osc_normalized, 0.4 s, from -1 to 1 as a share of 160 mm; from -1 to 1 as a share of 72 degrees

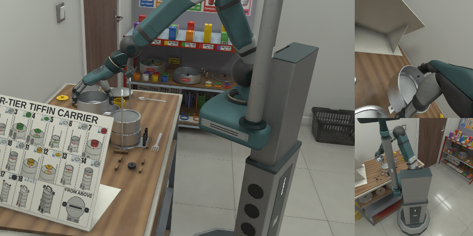R 445 396 1071, 11 2 -99, 64 76 8, 96, tips 15 -16 120, 22 111 120, 4 105 125. Base. Camera -460 1215 1620, 50 -74 -45, -81 -58 6

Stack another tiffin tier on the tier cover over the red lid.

[-0.386, -0.335, -0.009, 0.007, -0.013, 0.014, -0.97, 0.000, 0.000, 0.000, 0.000, 0.000, 0.000, 0.000, 0.000, 0.000, 0.000, 0.000, 0.000]
